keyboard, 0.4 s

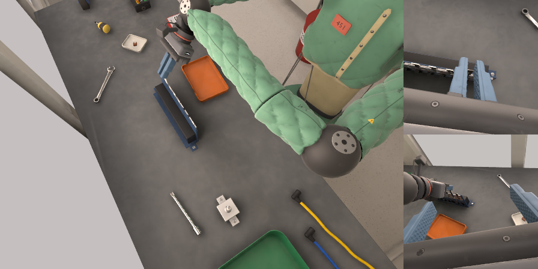R -149 461 774, -43 35 -83, -87 8 48, 110. L -157 629 488, -54 72 -43, -51 13 85, 11. Camera 775, -5 92 39, 100 5 0

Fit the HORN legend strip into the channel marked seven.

L> d1 f2 s2 i4 j2 x11
